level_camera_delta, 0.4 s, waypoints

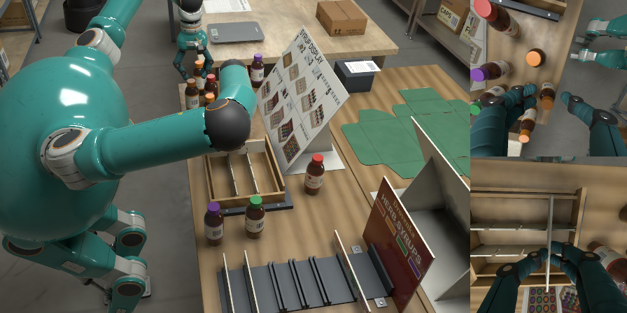R 18 763 903, 6 100 6, -23 -5 97, 0, tips 0 -7 145, 12 9 147, -12 7 147. L -118 674 1130, 0 100 0, -94 0 -34, 37, tips 0 28 146, 12 -26 147, -12 -26 147. Base. Camera 856, 1 67 74, 100 -1 0

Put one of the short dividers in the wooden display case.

R500535500500500499500t500511495i500492497m500489495 L500500500t500500500i500500500m500500500 B500500500
